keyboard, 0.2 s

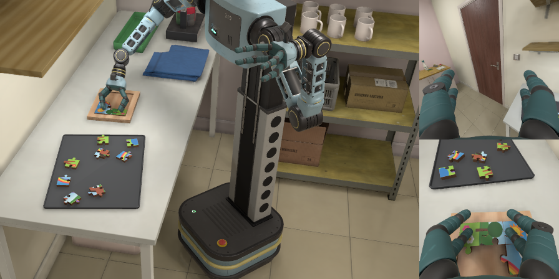R -358 1331 1960, -13 69 -71, -99 -4 13, 59, tips 19 -38 131, 19 38 131, -19 38 131, -19 -38 131. L 148 754 1346, -87 7 -49, -48 12 87, 112, tips 19 66 131, 19 -66 131, -19 -66 131, -19 66 131. Base. Camera 1381, 3 60 80, 100 -4 0

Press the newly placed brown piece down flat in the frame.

R> a2 r10 s3 l2 L> a1
